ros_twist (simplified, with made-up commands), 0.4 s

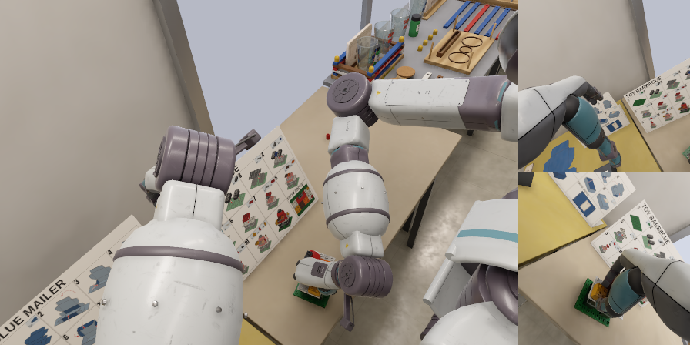R 377 144 89, 9 -24 -97, 98 19 4, 15, tips 21 35 153, 23 84 155, 9 56 78. L 521 328 505, 0 0 -100, -100 0 0, 119, tips 22 14 152, 30 -130 154, 6 -130 154. Base. Camera 110 517 1052, 50 -46 -74, -76 -64 -12

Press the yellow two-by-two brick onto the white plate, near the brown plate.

right_twist: {linear: {x: 0.000, y: -0.001, z: 0.022}, angular: {x: 0.00, y: 0.00, z: 0.00}}
right_gripper: {position: 0.021}
right_thumb: {thumb_x: 0.000, thumb_y: -0.011, thumb_z: 0.001}
right_index: {index_x: -0.002, index_y: 0.006, index_z: 0.001}
right_middle: {middle_x: -0.001, middle_y: -0.001, middle_z: 0.020}
left_twist: {linear: {x: 0.000, y: 0.000, z: 0.000}, angular: {x: 0.00, y: 0.00, z: 0.00}}
left_gripper: {position: 0.119}
left_thumb: {thumb_x: 0.000, thumb_y: 0.000, thumb_z: 0.000}
left_index: {index_x: 0.000, index_y: 0.000, index_z: 0.000}
left_middle: {middle_x: 0.000, middle_y: 0.000, middle_z: 0.000}
cmd_vel: {linear: {x: 0.000, y: 0.000}, angular: {z: 0.000}}
